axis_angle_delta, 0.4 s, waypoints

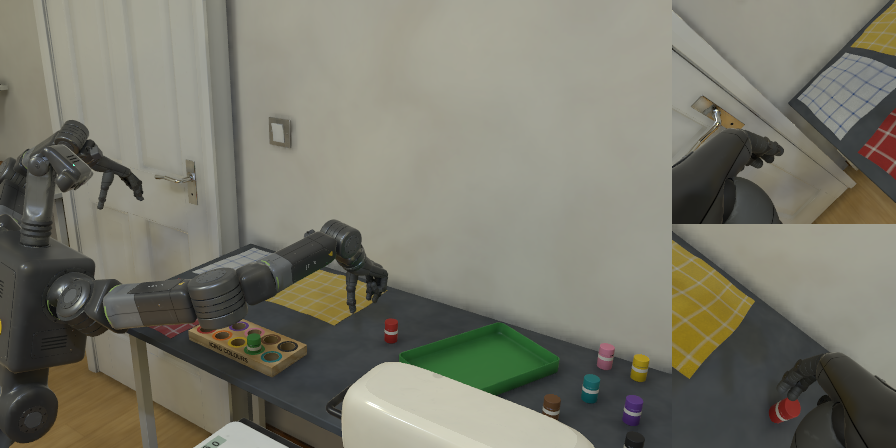R 596 -543 116, 0 0 -100, 100 5 0, 58, tips 15 10 124, 24 83 125, 7 84 125, -10 40 66, -22 39 59. L 419 201 244, 0 0 -100, -100 10 0, 96, tips 15 12 123, 21 -106 124, 4 -106 125, -13 -107 122, -28 -104 102. Base. Camera -482 -1438 831, 69 63 -35, 67 -74 0

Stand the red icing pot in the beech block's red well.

right position: 5.1 -3.4 -1.7; rotation: -0.01 0.02 -1.00 10.0; gripper: 5.9; thumb: 0.0 0.0 0.0; index: 0.0 0.0 0.0; middle: 0.0 0.1 0.0; ring: 0.0 0.0 0.0; little: 0.0 0.0 0.0
left position: 0.0 0.0 0.0
